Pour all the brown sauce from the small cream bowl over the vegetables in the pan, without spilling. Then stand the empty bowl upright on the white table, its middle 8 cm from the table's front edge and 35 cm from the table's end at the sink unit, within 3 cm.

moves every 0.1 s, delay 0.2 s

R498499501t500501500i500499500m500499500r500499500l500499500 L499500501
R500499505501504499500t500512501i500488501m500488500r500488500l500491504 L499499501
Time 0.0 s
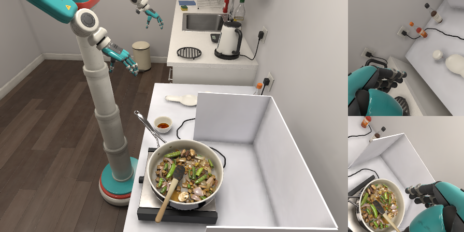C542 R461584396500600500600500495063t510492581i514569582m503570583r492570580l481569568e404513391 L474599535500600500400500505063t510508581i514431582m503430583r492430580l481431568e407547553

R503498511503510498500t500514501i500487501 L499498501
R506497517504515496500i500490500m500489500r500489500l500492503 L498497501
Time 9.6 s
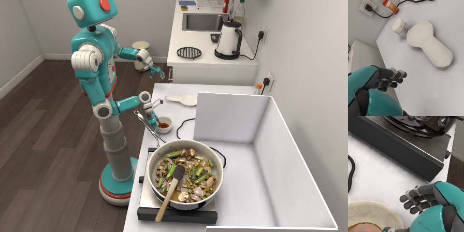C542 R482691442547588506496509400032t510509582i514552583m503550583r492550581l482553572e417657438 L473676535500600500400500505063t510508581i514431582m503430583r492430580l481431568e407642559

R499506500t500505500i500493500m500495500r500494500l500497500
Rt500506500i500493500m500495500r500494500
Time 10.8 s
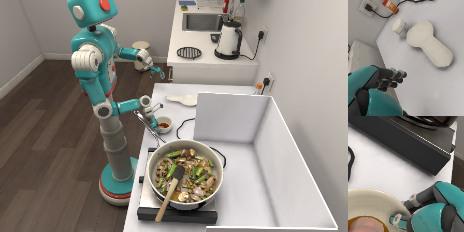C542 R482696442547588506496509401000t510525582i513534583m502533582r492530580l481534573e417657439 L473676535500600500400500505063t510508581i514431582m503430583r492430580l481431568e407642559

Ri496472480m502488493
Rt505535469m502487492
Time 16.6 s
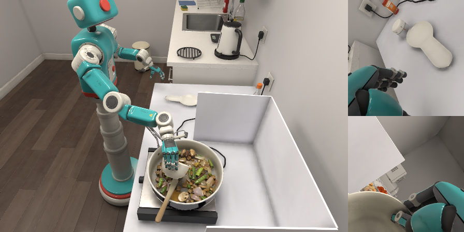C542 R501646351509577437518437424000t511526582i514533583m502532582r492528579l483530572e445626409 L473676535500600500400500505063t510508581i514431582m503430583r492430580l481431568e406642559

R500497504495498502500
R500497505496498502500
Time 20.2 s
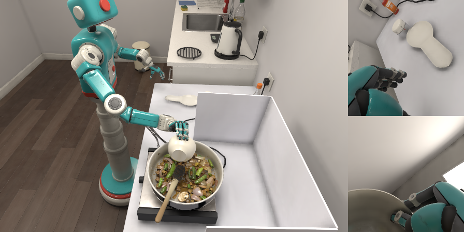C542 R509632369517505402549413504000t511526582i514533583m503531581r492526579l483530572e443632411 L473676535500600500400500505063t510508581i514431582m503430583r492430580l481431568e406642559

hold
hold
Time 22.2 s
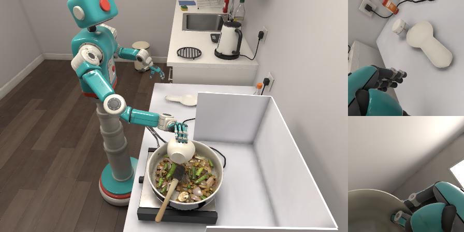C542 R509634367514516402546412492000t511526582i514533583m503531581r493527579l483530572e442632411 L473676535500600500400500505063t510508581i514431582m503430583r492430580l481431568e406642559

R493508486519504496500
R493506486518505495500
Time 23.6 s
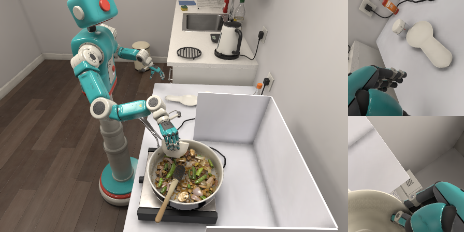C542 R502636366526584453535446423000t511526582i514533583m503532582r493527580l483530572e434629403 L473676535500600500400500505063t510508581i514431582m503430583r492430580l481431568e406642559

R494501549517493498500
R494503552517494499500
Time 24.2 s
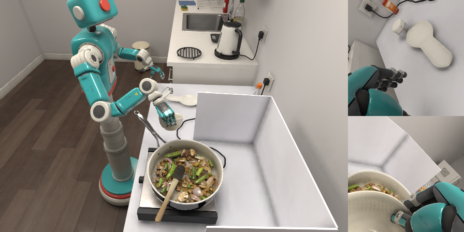C542 R500638397534594491546475415000t511525582i514533583m503532582r493527580l483530572e432635406 L473676535500600500400500505063t510508581i514431582m503430583r492430580l481431568e406642559

R493511552515496500500e506513519
R493513551515497500500e504513520
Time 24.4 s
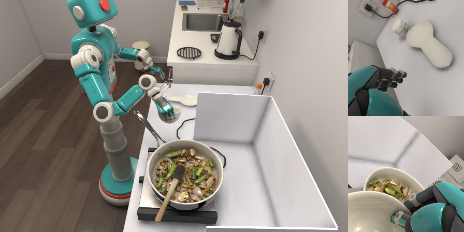C542 R498641408534594502549485414000t510525582i514533583m503532582r493527580l483530572e433638409 L473676535500600500400500505063t510508581i514431582m503430583r492430580l481431568e406642559

R493515550514497501500
R492518549513496501500
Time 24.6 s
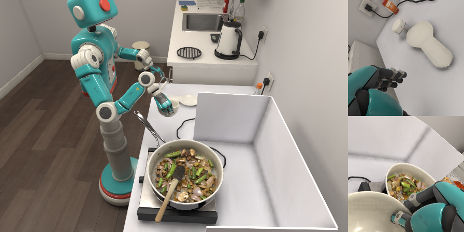C542 R497643419534593513551494414000t510525582i514532583m503532582r492526579l483530572e434641413 L473676535500600500400500505063t510508581i514431582m503430583r492430580l481431568e406642559

R491519549512496501500
R491521548508497501500
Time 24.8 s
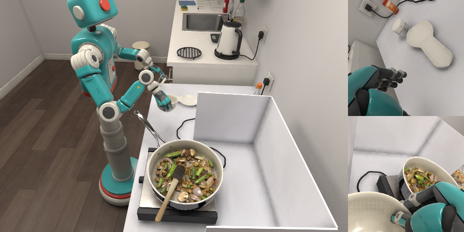C542 R496647430533592523553503415000t510525582i514532583m503532582r492526579l483530572e435644418 L473676535500600500400500505063t510508581i514431582m503430583r492430580l481431568e406642559

R490523547505497500500
R489527545502497500500
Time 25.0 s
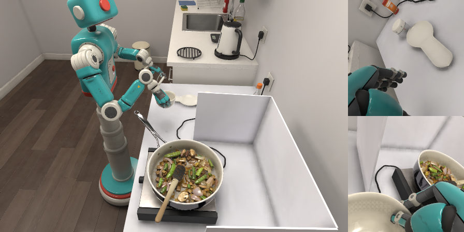C542 R494651441531590531555510417000t510525582i514532583m503532582r492527579l483530572e434648423 L473676535500600500400500505063t510508581i514431582m503430583r492430580l481431568e406642559

R489531542e490510520
R488536537500499500500e488509516
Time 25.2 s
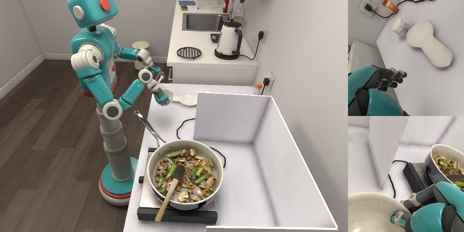C542 R492656451531589534557512418000t510525582i514532583m503532582r492527579l483530572e432651429 L473676535500600500400500505063t510508581i514431582m503430583r492430580l481431568e406642559

R488540531e486508512
R489543523e489505505
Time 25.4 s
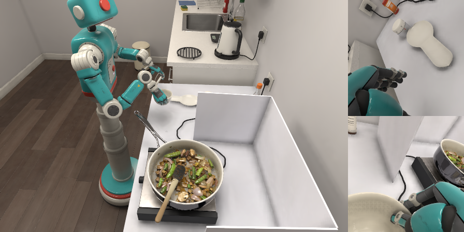C542 R490663459530589534558511419000t510525582i514532583m503532582r492527579l483530572e430653433 L473676535500600500400500505063t510508581i514431582m503430583r492430580l481431568e406642559

R491544515e491503502
R493542507e492503502
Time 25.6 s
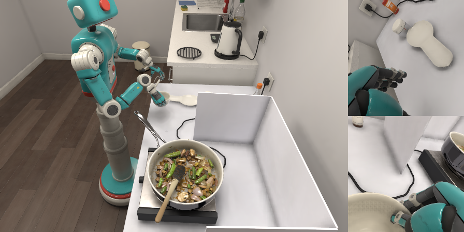C542 R488672466530589534558511419000t510525582i514532583m503532582r492527579l483530572e427655436 L473676535500600500400500505063t510508581i514431582m503430583r492430580l481431568e406642559

R495537503
R497530501
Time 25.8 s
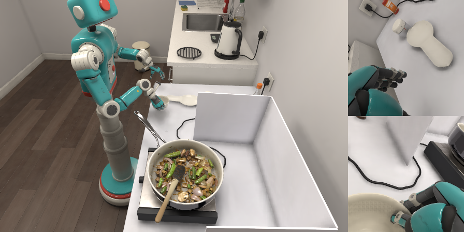C542 R486682469530589534558511419000t510525582i514532583m503532582r492527579l483530572e425655436 L473676535500600500400500505063t510508581i514431582m503430583r492430580l481431568e406642559

R498523500t504537470i495474481r502496498
R499517499
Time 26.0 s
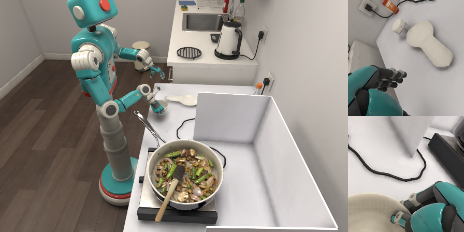C542 R485689469530589534558511419000t510525582i514532583m503532582r492527579l483530572e423656437 L473676535500600500400500505063t510508581i514431582m503430583r492430580l481431568e407642559

R499511498
R499505498
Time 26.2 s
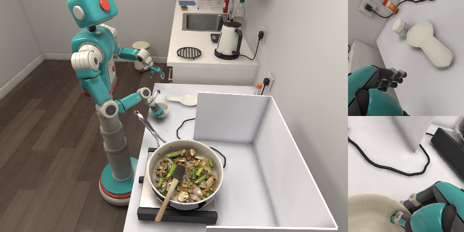C542 R485694469530589534558511419000t510525582i514532583m503532582r492526579l483530572e423656438 L473676535500600500400500505063t510508581i514431582m503430583r492430580l481431568e407642559

hold
hold
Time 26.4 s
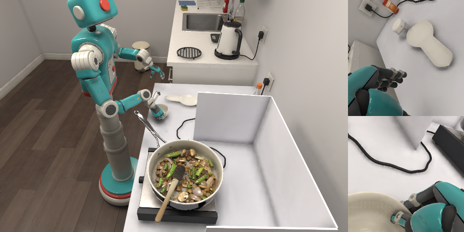C542 R485696469530589534558511419000t510525582i514532583m503531582r492526579l483530572e423656438 L473676535500600500400500505063t510508581i514431582m503430583r492430580l481431568e407642559

hold
hold
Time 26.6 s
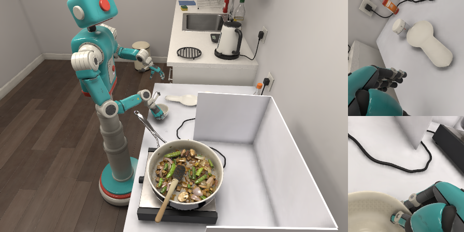C542 R485696469530589534558512419000t510525582i514532583m503531582r492526579l483530572e423656438 L473676535500600500400500505063t510508581i514431582m503430583r492430580l481431568e407642559

hold
hold
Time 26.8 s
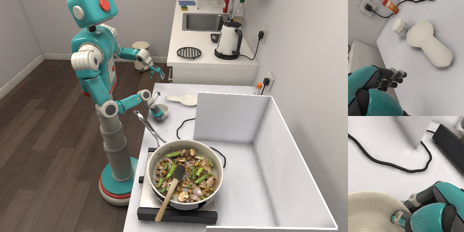C542 R485696469530589534558512419000t510525582i514532583m503531582r492526579l483530572e423656438 L473676535500600500400500505063t510508581i514431582m503430583r492430580l481431568e407642559

hold
hold
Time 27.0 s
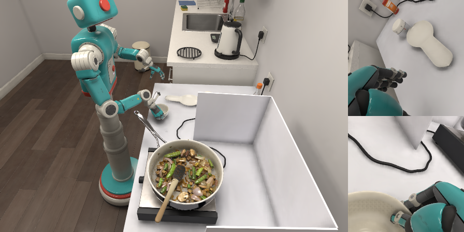C542 R485696469530589534558512419000t510525582i514532583m503531582r492526579l483530572e423656438 L473676535500600500400500505063t510508581i514431582m503430583r492430580l481431568e407642559

hold
hold
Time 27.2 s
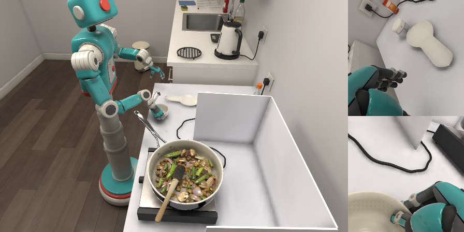C542 R485696469530589534558512419000t510525582i514532583m503531582r492526579l483530572e423656438 L473676535500600500400500505063t510508581i514431582m503430583r492430580l481431568e407642559

hold
hold
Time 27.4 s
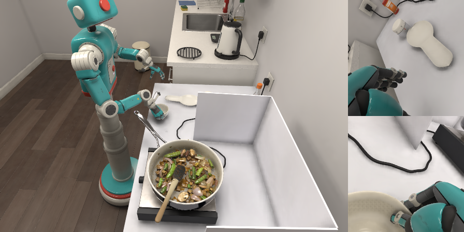C542 R485696469530589534558512419000t510525582i514532583m503531582r492526579l483530572e423656438 L473676535500600500400500505063t510508581i514431582m503430583r492430580l481431568e407642559

hold
Rt500523488i497485492m501493495r501498499
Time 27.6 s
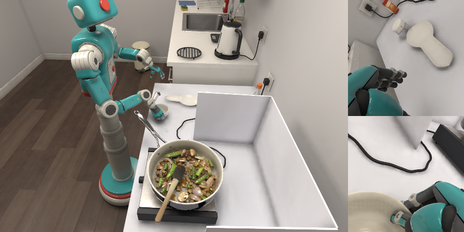C542 R485696469530589534558512419000t510525582i514532583m503531582r492526579l483530572e423656438 L473676535500600500400500505063t510508581i514431582m503430583r492430580l481431568e407642559

Rt500499500i500499500m500499500r500499500
Rt500498499i500502500m500502500r500502500l500502500
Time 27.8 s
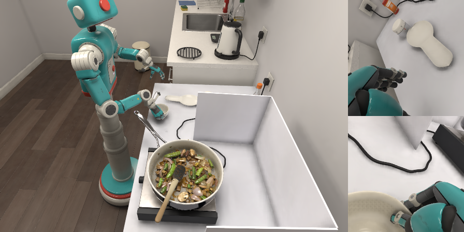C542 R485696469530589534558512419000t510525582i514532583m503531582r492526579l483530572e423656438 L473676535500600500400500505063t510508581i514431582m503430583r492430580l481431568e407642559

Rt500497499i500504500m500504500r499504500l499504501
Rt500493499i500511500m500511500r499513501l499511501
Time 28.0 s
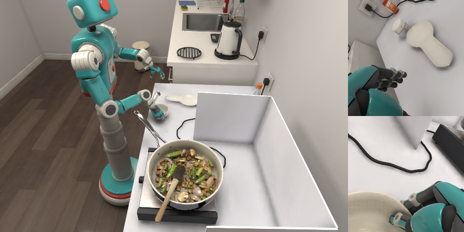C542 R485696469530589534558512419000t511523582i515533583m502532582r492526580l483530572e423656438 L473676535500600500400500505063t510508581i514431582m503430583r492430580l481431568e407642559

Rt499480499i500522499m500520501r498527502l499525500
Rt499473500i499530500m500529502r499534501l498532496
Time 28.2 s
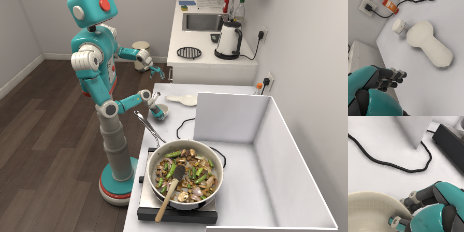C542 R485696469530589534558512419004t511521582i515535583m502534581r492529579l483532573e423656438 L473676535500600500400500505063t510508581i514431582m503430583r492430580l481431568e407642559

Rt499477499i499524499m500524501r500526501l499528494
Rt500487499m500517499r502516499l500515495
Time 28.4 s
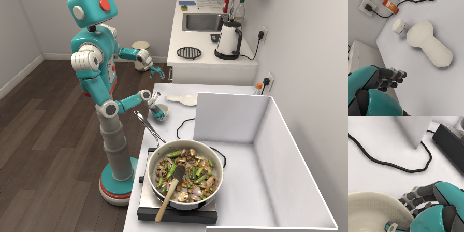C542 R485696469530589534558512419029t511510582i515549583m502547583r490545582l482545574e423656438 L473676535500600500400500505063t510508581i514431582m503430583r492430580l481431568e407642559

Ri500505499r501509499l501506497
Rt500499500l500504498
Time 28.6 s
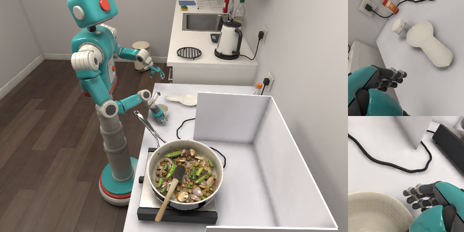C542 R485696469530589534558512419060t510495582i514566583m502564584r490563582l481563570e423656438 L473676535500600500400500505063t510508581i514431582m503430583r492430580l481431568e407642559

Ri500501500m500502500r500503499
hold
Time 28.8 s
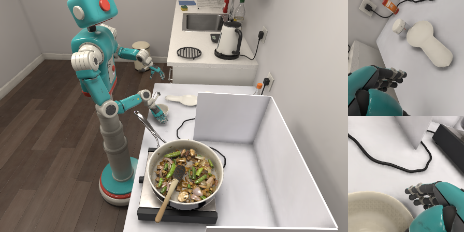C542 R485696469530589534558512419063t510492581i514569582m502569582r491568581l482566569e423656438 L473676535500600500400500505063t510508581i514431582m503430583r492430580l481431568e407642559

hold
hold
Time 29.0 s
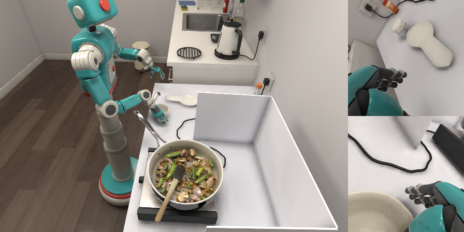C542 R485696469530589534558512419063t510492581i514569582m502570582r491570580l481569568e423656438 L473676535500600500400500505063t510508581i514431582m503430583r492430580l481431568e407642559

hold
hold
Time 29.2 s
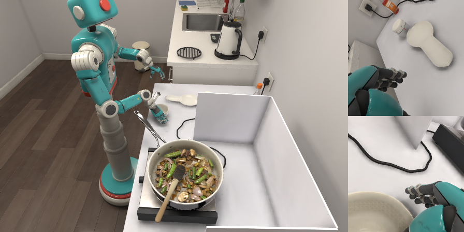C542 R485696469530589534558512419063t510492581i514569582m502570583r491570580l481569567e423656438 L473676535500600500400500505063t510508581i514431582m503430583r492430580l481431568e407642559

hold
hold
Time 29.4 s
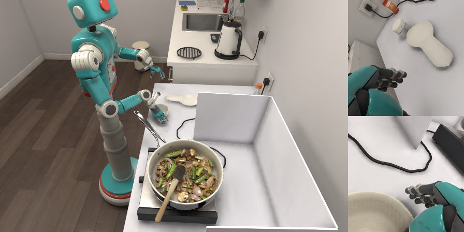C542 R485696469530589534558512419063t510492581i514569582m502570583r491570580l481569567e423656438 L473676535500600500400500505063t510508581i514431582m503430583r492430580l481431568e407642559

hold
R499498500
